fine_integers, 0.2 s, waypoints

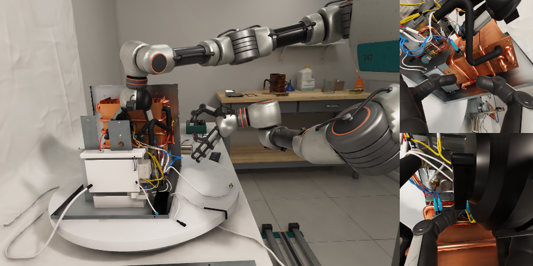R 785 -188 269, 13 -15 -98, 99 2 13, 8, tips 0 -15 144, 23 78 145, 0 12 146, -23 78 145. L 612 -192 279, 94 -28 -20, 0 -59 81, 27, tips 0 23 129, 23 -102 130, 0 -22 131, -23 -102 129. Base. Camera 662 613 475, -9 -96 -26, -99 10 -3
78545,-18771,26859,20639,20899,-247,848,0,-1455,14429,2303,7768,14502,0,1163,14596,-2303,7815,14536,61243,-19247,27942,18670,6640,13138,2691,0,2300,12865,2303,-10227,12954,0,-2161,13057,-2303,-10201,12944,0,0,0

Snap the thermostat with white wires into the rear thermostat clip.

78758,-18809,28061,20383,21058,-594,0,0,1006,13189,2303,7803,14509,0,-3083,11334,-2303,7792,14546,61253,-19275,27928,18675,6636,13133,2703,0,2305,12860,2303,-10147,12999,0,-2150,13032,-2303,-10227,12921,-9,-9,-3
